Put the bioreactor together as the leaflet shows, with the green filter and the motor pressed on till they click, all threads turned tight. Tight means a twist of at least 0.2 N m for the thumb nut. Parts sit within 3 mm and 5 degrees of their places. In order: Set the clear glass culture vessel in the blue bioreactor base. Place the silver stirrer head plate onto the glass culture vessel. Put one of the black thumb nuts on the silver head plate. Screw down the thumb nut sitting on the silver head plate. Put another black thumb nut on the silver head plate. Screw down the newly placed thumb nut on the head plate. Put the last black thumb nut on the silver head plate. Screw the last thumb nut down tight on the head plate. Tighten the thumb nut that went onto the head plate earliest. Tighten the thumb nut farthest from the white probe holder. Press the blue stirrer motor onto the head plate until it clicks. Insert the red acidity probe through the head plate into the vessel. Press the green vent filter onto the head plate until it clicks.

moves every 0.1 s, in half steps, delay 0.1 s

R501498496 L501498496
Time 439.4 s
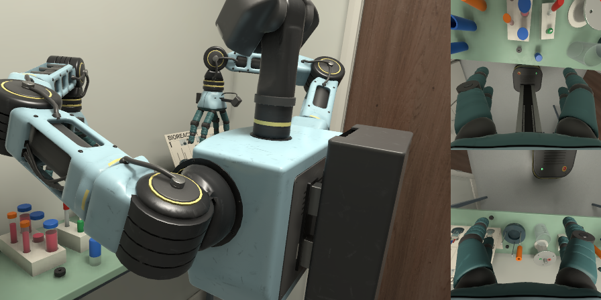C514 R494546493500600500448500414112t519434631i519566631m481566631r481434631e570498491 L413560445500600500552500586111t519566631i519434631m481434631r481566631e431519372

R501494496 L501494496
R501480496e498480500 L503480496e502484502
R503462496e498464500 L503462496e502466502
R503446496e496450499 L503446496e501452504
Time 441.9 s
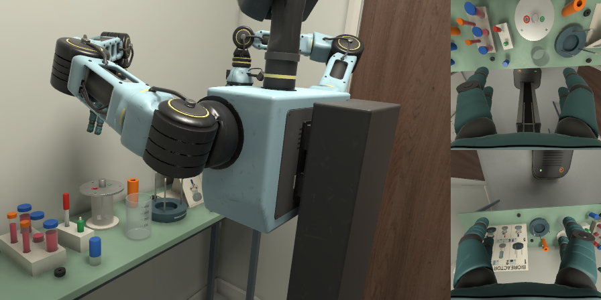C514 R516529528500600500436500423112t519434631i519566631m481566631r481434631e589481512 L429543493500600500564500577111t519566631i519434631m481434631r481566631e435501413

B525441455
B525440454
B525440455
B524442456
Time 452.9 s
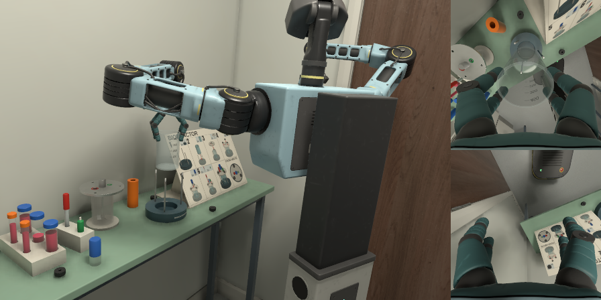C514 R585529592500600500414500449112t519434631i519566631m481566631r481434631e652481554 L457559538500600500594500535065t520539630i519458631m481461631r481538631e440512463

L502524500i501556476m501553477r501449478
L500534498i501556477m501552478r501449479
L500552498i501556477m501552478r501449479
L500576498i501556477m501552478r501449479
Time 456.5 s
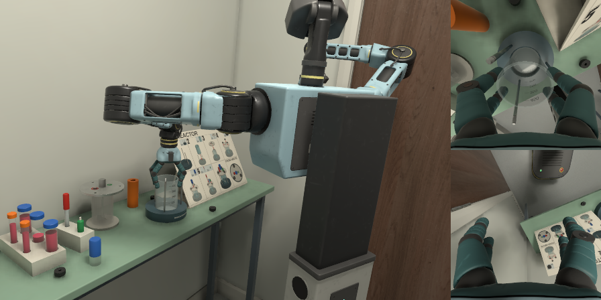C514 R585529592500600500414500449112t519434631i519566631m481566631r481434631e652481554 L458600538500600500594500535065t520539630i519458631m481461631r481538631e439525466

L500498498i503556477m503552478r503449479
Li503556477m503552478r503449479
Li503556477m503552478r503449479
L501498496i503556477m503552478r503449479
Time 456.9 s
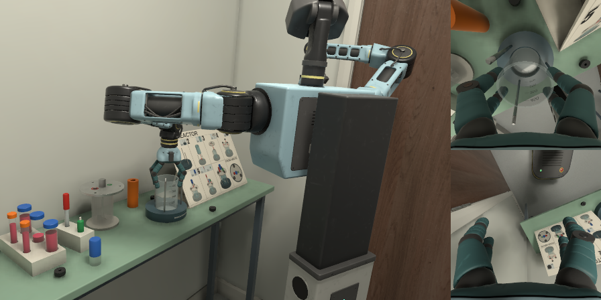C514 R585529592500600500414500449112t519434631i519566631m481566631r481434631e651481554 L458600538500600500594500535065t520539630i519458631m481461631r481538631e439525466

Li503556477m503552478r503449479
Li503556477m503552478r503449479
Lt499478496i502537491m502534491r502467491
Lt500496500i500507500m500506500r500494500
Lt500502500i500498500m500498500r500502500
Lt500503500i500496500m500497500r500503500
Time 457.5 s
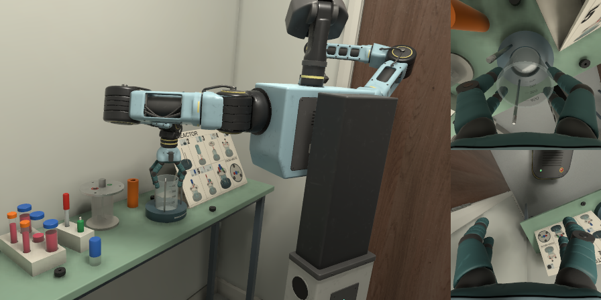C514 R585529592500600500414500449112t519434631i519566631m481566631r481434631e652481554 L458600538500600501594500535066t520540630i519458631m481460631r481539631e439525465

Lt500507500i500493500m500493500r500508500
Lt499513500i500487500m500487500r500515500
Lt499511500i500491500m500489500r500512500
Lt499505501i500497500m500494500r500506500
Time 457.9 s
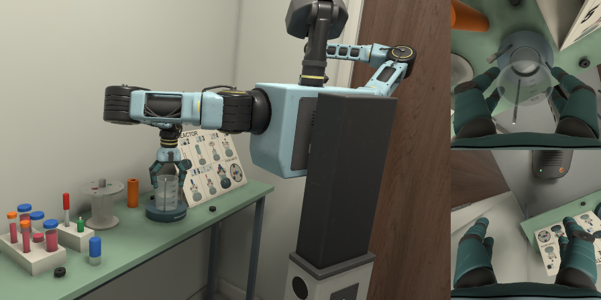C514 R585529592500600500414500449112t519434631i519566631m481566631r481434631e652481554 L458600538500600501594500535082t520549631i519450631m481453631r481548631e439525465

hold
Lt500499500
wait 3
L500486498
L502468498
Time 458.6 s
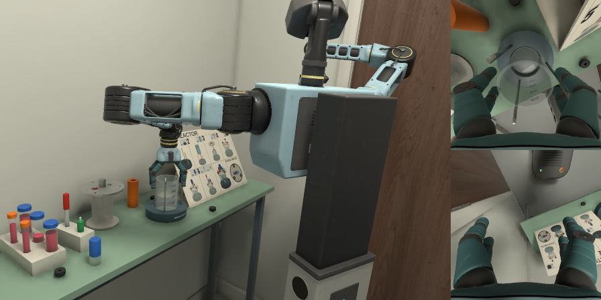C514 R585529592500600500414500449112t519434631i519566631m481566631r481434631e652481554 L458600538500600501594500535090t519553631i519447631m481447631r481554631e439525465

L502440498
L502422498498500500500t500493500i500505500m500505500r500495500
L500420502t500487500i500511500m500511500r500489500
L499430506t500488500i500511500m500511500r500489500
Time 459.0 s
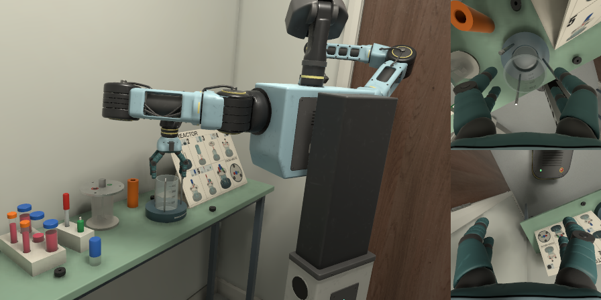C514 R585529592500600500414500449112t519434631i519566631m481566631r481434631e652481554 L458589538500600501594500535084t519549631i519449631m481449631r481551631e439522464

L497448510t500495500i500511500m500511500r500489500
L497466510t500496500i500504500m500504500r500496500
L497480510500500502500i500504500m500504500r500496500
L497490506t500490500i500514499m500514499r500486499
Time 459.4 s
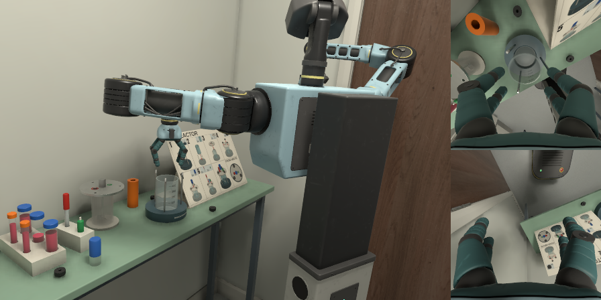C514 R585529592500600500414500449112t519434631i519566631m481566631r481434631e651481554 L457580540500600500594500535064t519540631i519459631m481459631r481541631e439519465

L499494504t500499500i500502500m500502500r500497500
Lr500501500
L500498498
hold
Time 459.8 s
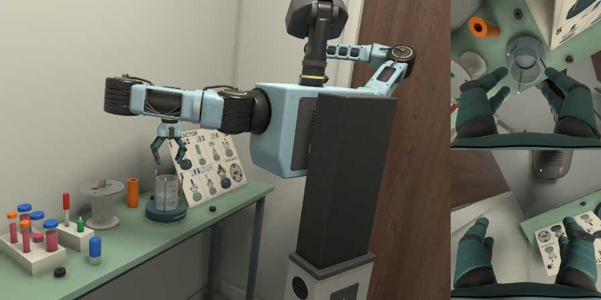C514 R585529592500600500414500449112t519434631i519566631m481566631r481434631e652481554 L457579541499600500594500535057t519537631i519463631m481463631r481536631e439519466

hold
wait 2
L487500492500496500500t500489500i500511500m500511500r500489500
L474500484500488500500t500490499i500515498m500515498r500485498
L457500476500466500500t500497500i500503500m500503500r500497500
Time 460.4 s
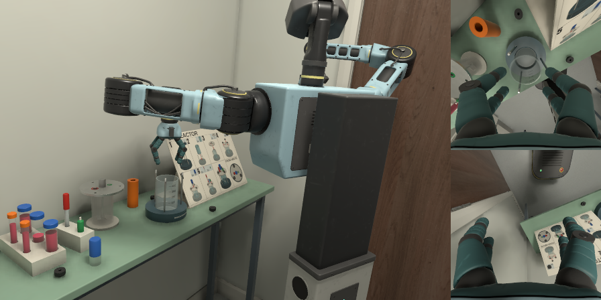C514 R585529592500600500414500449112t519434631i519566631m481566631r481434631e652481554 L456579540499600500594500535055t519536631i519464631m481464632r481536631e439519465

L446498469500442500500t500497500i500505499m500505499r500495499
L442498468500418500500t500482495i500526491m500526491r500474491
L442498468500402500500t500496500i500502500m500502500r500498500e500496468
L444500468500394500500
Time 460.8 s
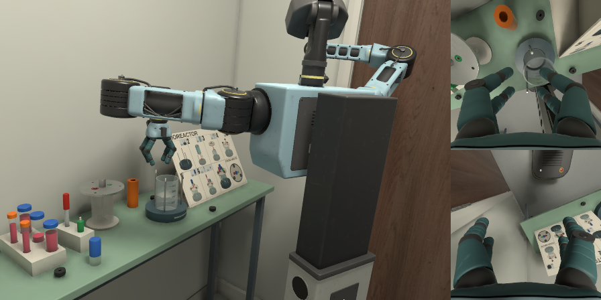C514 R585529592500600500414500449112t519434631i519566631m481566631r481434631e652481554 L447579535500600500578500563030t519524630i519478630m481478630r481522629e439520459

L444500468500392500500
L444500468500392500500
L444498468500392502500
L444498468500390502500
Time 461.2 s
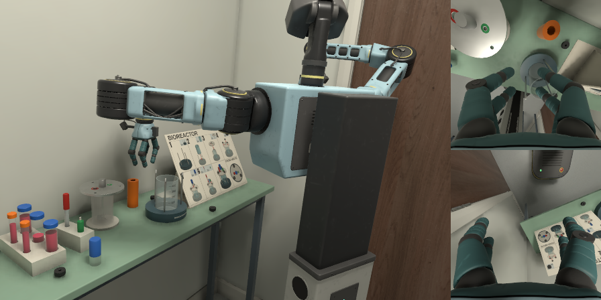C514 R585529592500600500414500449112t519434631i519566631m481566631r481434631e652481554 L437580530500600500521500598035t519526631i519474631m481474631r481526631e439520453

L444498468500390500500
L443500470500392500500
L443500470500392500500
L443502470498394502500
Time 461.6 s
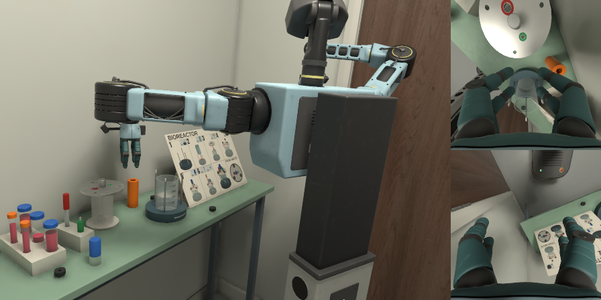C514 R585529592500600500414500449112t519434631i519566631m481566631r481434631e652481554 L426579524500600500454500589036t519526631i519473631m481473631r481526631e440521449

L445504470498400502500e503496492
L449508471500418502500
L457510474500438500500
L466512479500460500500
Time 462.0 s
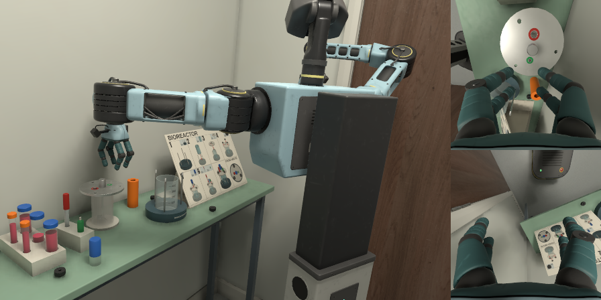C514 R585529592500600500414500449112t519434631i519566631m481566631r481434631e652480554 L416580519500600500411500545036t519526631i519473631m481473631r481526631e440520447

L478514485500478502500
L487514492
L495512495
L500506498500500500500
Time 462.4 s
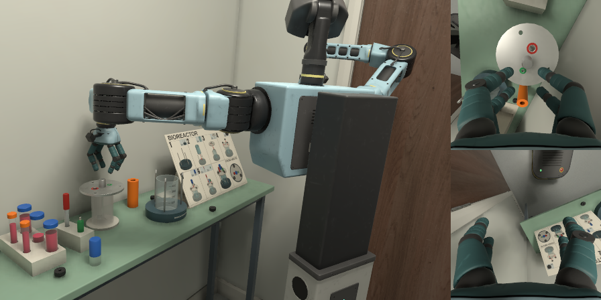C514 R585529592500600500414500449112t519434631i519566631m481566631r481434631e652480554 L410583516500600500404500527036t519526631i519473631m481473631r481526631e440521446

hold
hold
hold
L500508500500492500500
L500518500500488500500
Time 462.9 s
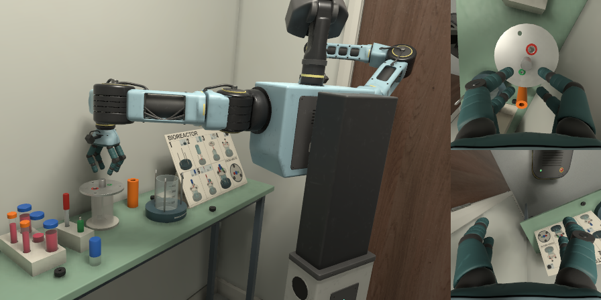C514 R585529592500600500414500449112t519434631i519566631m481566631r481434631e652480554 L410584516500600500404500527036t519526631i519473631m481473631r481526631e440521446

L500530500500488500500
L500536500502492500500
L500534498
L502526498
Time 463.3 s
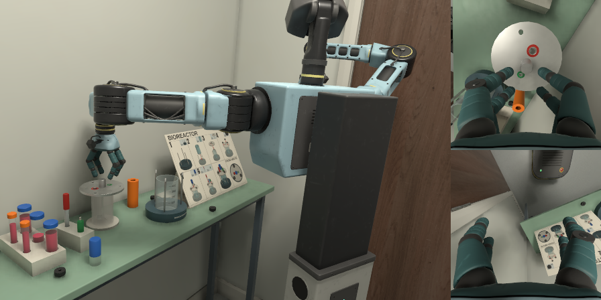C514 R585529592500600500414500449112t519434631i519566631m481566631r481434631e652480554 L410589517500600500402500521036t519526631i519473631m481473631r481526631e440522447

L502518498
L502510498
L502504498
hold
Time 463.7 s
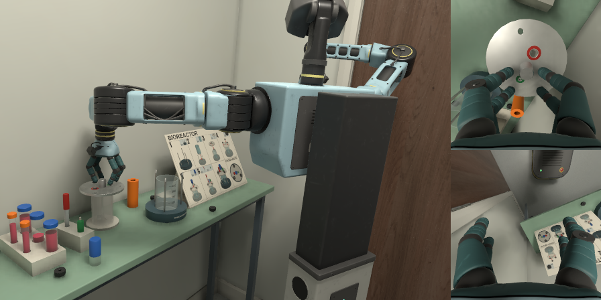C514 R585529592500600500414500449112t519434631i519566631m481566631r481434631e652480554 L410593517500600500402500520036t519526631i519473631m481473631r481526631e440523447

hold
Lt500496500i500504500m500505500r500496500
hold
Lt500496500i500504500m500505500r500496500
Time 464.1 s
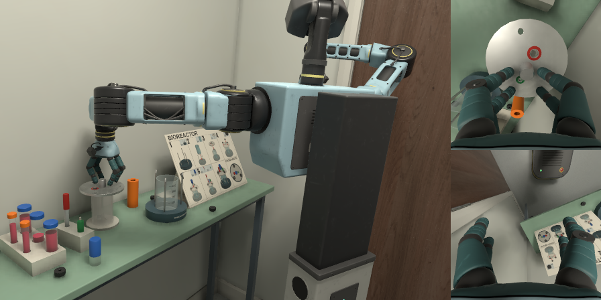C514 R585529592500600500414500449112t519434631i519566631m481566631r481434631e652480554 L410593516500600500402500520032t519524631i519475631m481475631r481525631e440523447

Lt500496500i500504500m500505500r500496500
Lt500496500i500504500m500505500r500496500
Lt500496500i500504500m500505500r500496500
Lt500496500i500504500m500505500r500496500
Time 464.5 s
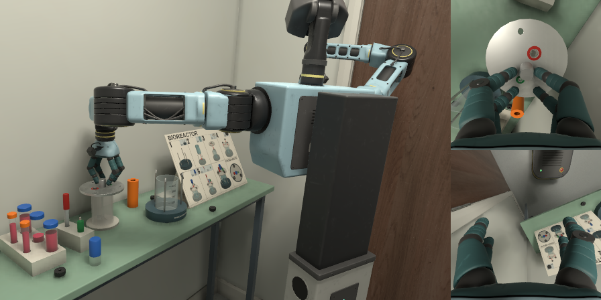C514 R585529592500600500414500449112t519434631i519566631m481566631r481434631e652480554 L410593516500600500402500520023t519519631i519480631m481481631r481520631e440523447

Lt500501500i500504500m500505500r500496500
Li500504500m500505500r500496500
Li500499500m500505500r500496500
Lm500505500r500496500
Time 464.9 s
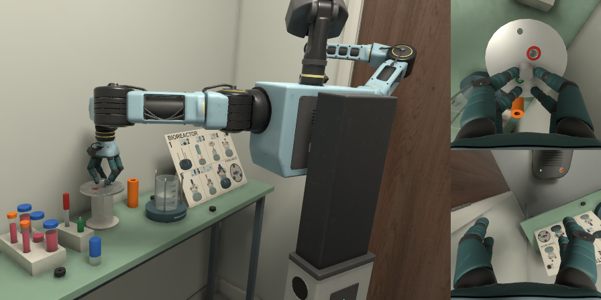C514 R585529592500600500414500449112t519434631i519566631m481566631r481434631e652480554 L410593516500600500402500520020t519520631i519483631m481487631r481516631e440523447

L500500498m500505500r500496500
Lm500505500r500496500
Lm500505500r500496500
Lm500504500r500496500
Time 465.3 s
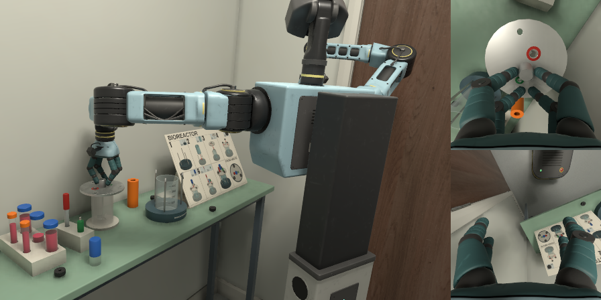C514 R585529592500600500414500449112t519434631i519566631m481566631r481434631e652480554 L410593516500600500402500520022t519520631i519481631m481493631r481511631e440523447

Lr500496500
Lr500496500
Lr500495500
Lt500486495i500522491m500522488r500480489
Lt500495500i500505500m500502499r500496499
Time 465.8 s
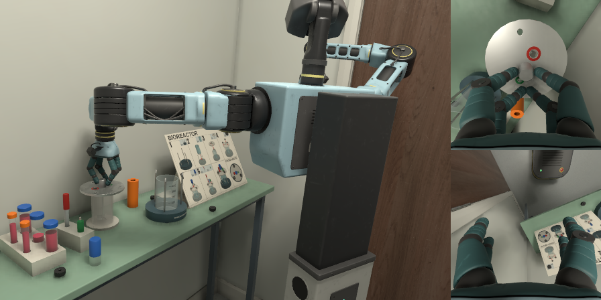C514 R585529592500600500414500449112t519434631i519566631m481566631r481434631e652480554 L410593516500600500402500520021t519519631i519482631m481494632r481507632e440523447

Lt500497500i500505499m500508497r500492497
Lt500483492i500527486m500528481r500471482
Lt500470481i500543467m500543460r500457461
Lt500465477i500547458m500546450r500454451
Li500547458r500454451
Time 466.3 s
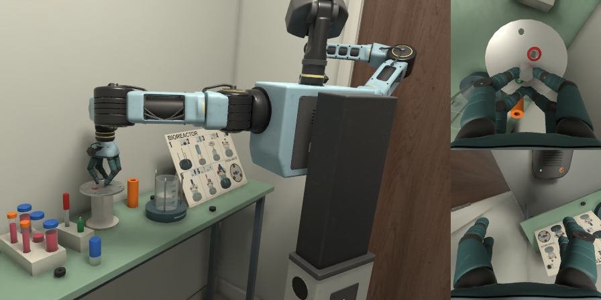C514 R585529592500600500414500449112t519434631i519566631m481566631r481434631e652480554 L410594516500600500402500520015t519516630i519485630m481496631r481505631e440523447

hold
hold
hold
hold
